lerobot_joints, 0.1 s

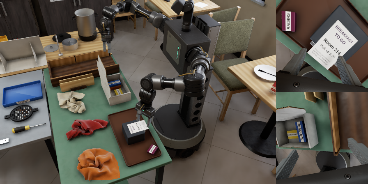R joints 115 49 -107 99 -65 25 -39, 560 -276 218, 12 41 -90, 13 -91 -40, 110. L joints 118 54 -124 109 -74 3 -6, 506 426 126, 13 7 -99, 53 -85 1, 67. Torso joints 635. Base. Camera 834 1302 1202, -24 -71 -67, -95 32 0
{"right_j1.pos": 114.6, "right_j2.pos": 48.9, "right_j3.pos": -106.5, "right_j4.pos": 99.1, "right_j5.pos": -64.6, "right_j6.pos": 25.4, "right_j7.pos": -38.9, "right_grip.pos": 100, "left_j1.pos": 118.3, "left_j2.pos": 54.2, "left_j3.pos": -123.6, "left_j4.pos": 109.1, "left_j5.pos": -73.9, "left_j6.pos": 3.3, "left_j7.pos": -5.9, "left_grip.pos": 61, "t1.pos": 634.7, "forward.pos": 0.0, "left.pos": 0.0, "turn_left.pos": 0.0}

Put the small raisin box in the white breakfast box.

{"right_j1.pos": 114.7, "right_j2.pos": 48.8, "right_j3.pos": -106.5, "right_j4.pos": 99.0, "right_j5.pos": -64.7, "right_j6.pos": 25.5, "right_j7.pos": -39.0, "right_grip.pos": 100, "left_j1.pos": 120.4, "left_j2.pos": 59.9, "left_j3.pos": -126.1, "left_j4.pos": 104.0, "left_j5.pos": -75.4, "left_j6.pos": 3.9, "left_j7.pos": -13.8, "left_grip.pos": 61, "t1.pos": 634.3, "forward.pos": 0.0, "left.pos": 0.0, "turn_left.pos": 0.0}
